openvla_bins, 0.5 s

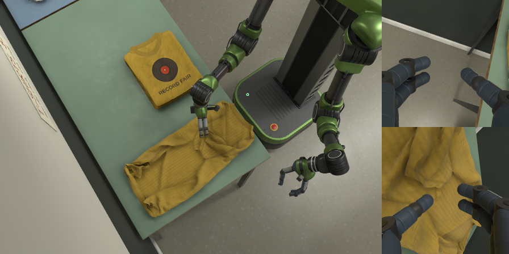R 54 22 1901, 8 89 44, 12 43 -89, 31, tips 0 -25 145, 12 24 147, -12 24 147. L 389 243 1664, -44 70 56, -75 -63 21, 39, tips 0 29 145, 12 -27 147, -12 -28 147. Base. Camera 2715, -1 -29 -96

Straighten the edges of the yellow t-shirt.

136 118 151 146 113 75 65 128 128 128 128 128 128 128 128 128 141 143 125 127 125 122 80 128 128 128 128 128 128 128 128 128 128 128 128
